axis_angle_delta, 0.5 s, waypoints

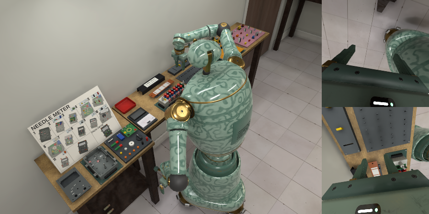R 495 -208 917, -1 0 -100, -100 1 1, 48. L 109 341 497, 0 0 -100, 1 -100 0, 110. Base. Camera -459 844 1983, 52 -46 -71, -71 -70 -7

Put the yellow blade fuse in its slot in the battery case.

right position: 9.1 -9.3 -1.0; rotation: -0.65 -0.70 -0.31 0.7
left position: 0.0 0.0 0.1; rotation: -0.04 -0.42 -0.91 0.5
base: 0.1 0.0 0.0
